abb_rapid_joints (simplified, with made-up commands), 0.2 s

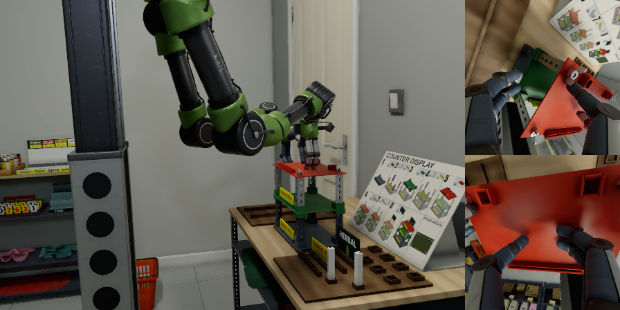R joints -33 20 90 40 -80 127, 498 158 259, 1 16 -99, 0 -99 -16, 41, tips 0 -30 145, 12 29 147, -12 29 146. L joints 32 9 94 67 -99 100, 527 307 237, 20 -39 -90, 40 -80 44, 69, tips 0 46 145, 12 -41 147, -12 -41 146. Torso joints 786. Base. Camera 24 -1069 474, 18 97 -14, 98 -19 -3
T_ROB_R: MoveAbsJ [-33.3,19.9,89.6,39.7,-79.7,126.6], v10, fine, tool0;
T_ROB_R: g_MoveTo 41.2;
T_ROB_R: Set_thumb [0.0,-29.6,145.2];
T_ROB_R: Set_index [11.5,28.7,146.6];
T_ROB_R: Set_middle [-11.5,28.7,146.4];
T_ROB_L: MoveAbsJ [31.6,9.0,94.4,67.4,-99.5,100.2], v10, fine, tool0;
T_ROB_L: g_MoveTo 69.3;
T_ROB_L: Set_thumb [0.0,45.6,145.5];
T_ROB_L: Set_index [11.5,-41.0,146.7];
T_ROB_L: Set_middle [-11.5,-40.6,146.5];
Set_torso [786.4];
Set_base [0.0,0.0,0.0];

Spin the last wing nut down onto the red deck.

T_ROB_R: MoveAbsJ [-32.8,19.1,88.0,41.1,-78.1,124.7], v50, fine, tool0;
T_ROB_R: g_MoveTo 51.5;
T_ROB_R: Set_thumb [0.0,-29.7,145.2];
T_ROB_R: Set_index [11.5,36.6,149.4];
T_ROB_R: Set_middle [-11.5,41.0,149.3];
T_ROB_L: MoveAbsJ [33.3,12.3,90.2,67.5,-100.7,98.8], v100, fine, tool0;
T_ROB_L: g_MoveTo 65.6;
T_ROB_L: Set_thumb [0.0,41.6,145.5];
T_ROB_L: Set_index [11.5,-41.1,146.3];
T_ROB_L: Set_middle [-11.5,-41.5,146.7];
Set_torso [785.4];
Set_base [-0.1,0.0,0.0];
